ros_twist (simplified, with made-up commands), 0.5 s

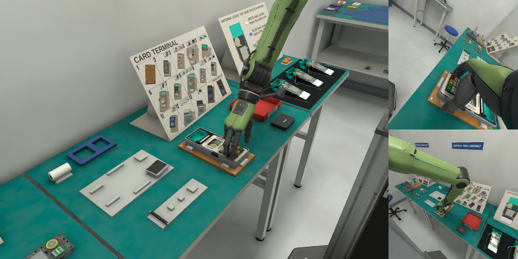R 148 -439 871, 1 4 -100, 100 3 1, 81, tips 15 0 125, 24 96 125, 6 97 125, -10 40 66. Base. Camera 804 -78 1443, -63 -52 -57, -64 77 0

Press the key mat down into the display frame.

twist: {linear: {x: 0.025, y: 0.000, z: -0.001}, angular: {x: -0.02, y: -0.02, z: -0.01}}
gripper: {position: 0.060}
thumb: {thumb_x: 0.000, thumb_y: 0.000, thumb_z: 0.000}
index: {index_x: 0.000, index_y: -0.003, index_z: -0.001}
middle: {middle_x: 0.000, middle_y: -0.004, middle_z: -0.001}
ring: {ring_x: 0.000, ring_y: 0.000, ring_z: 0.000}
cmd_vel: {linear: {x: 0.000, y: 0.000}, angular: {z: 0.000}}
